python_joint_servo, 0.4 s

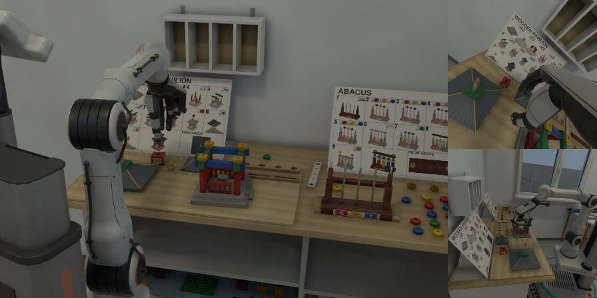R joints -23 -10 100 -18 62 -16, 536 220 190, 1 -1 -100, 92 39 1, 65, tips 21 23 176, 33 110 178, 9 110 178, -14 57 94, -30 55 84. Torso joints 185. Base. Camera -636 -694 751, 79 46 -39, 51 -86 1
arm.servo_j([-0.400, -0.173, 1.741, -0.308, 1.075, -0.286])
arm.gripper.move(0.065)
arm.move_thumb(0.021, 0.023, 0.176)
arm.move_index(0.033, 0.110, 0.178)
arm.move_middle(0.009, 0.110, 0.178)
arm.move_ring(-0.014, 0.057, 0.094)
arm.move_little(-0.030, 0.055, 0.084)
torso.move(0.185)
base.move(0.000, 0.000, 0.000)

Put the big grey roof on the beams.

arm.servo_j([-0.633, -0.127, 1.681, -0.503, 1.134, 0.015])
arm.move_middle(0.009, 0.109, 0.178)
arm.move_little(-0.031, 0.056, 0.084)
